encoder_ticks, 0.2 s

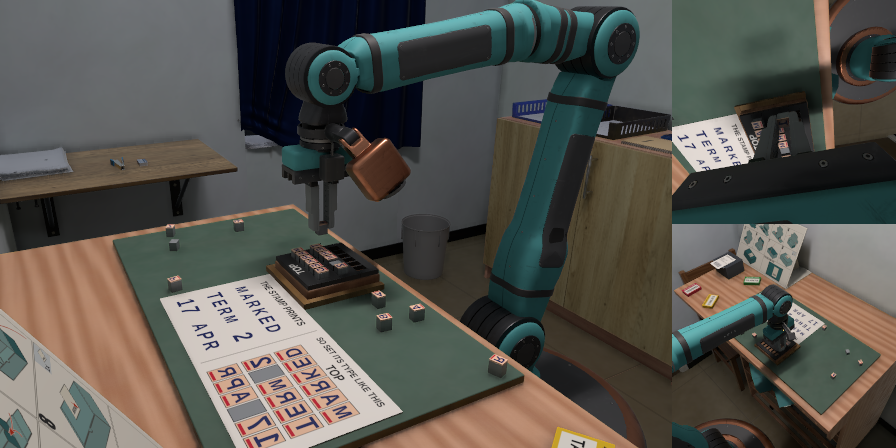R joints 25 -19 116 0 82 -92, 425 -175 85, 0 -1 -100, -92 40 -1, 15. Camera 1077 360 404, -74 -57 -36, -61 79 0
2337,1835,3373,2043,2979,1004,15

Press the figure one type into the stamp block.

2320,1819,3395,2050,2978,1023,0
